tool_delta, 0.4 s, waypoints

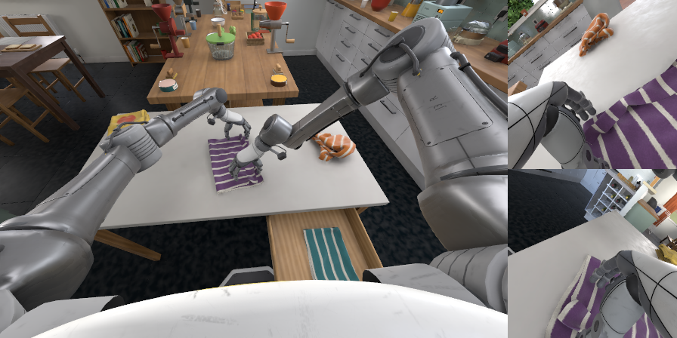R -25 574 402, 0 100 0, -97 0 -25, 80, tips 11 3 134, 25 99 136, 6 99 135, -12 100 131. L -81 574 630, 0 100 0, -97 0 -25, 73, tips 11 -6 134, 25 -95 135, 7 -96 135, -11 -96 132. Base. Camera 1414, 0 80 60, 100 0 0

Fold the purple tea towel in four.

R500499516500500500501t500500500i500500500m500500500r500500500 L500500517500500500501t500500500i500500500m500500500r500500500 B500500500
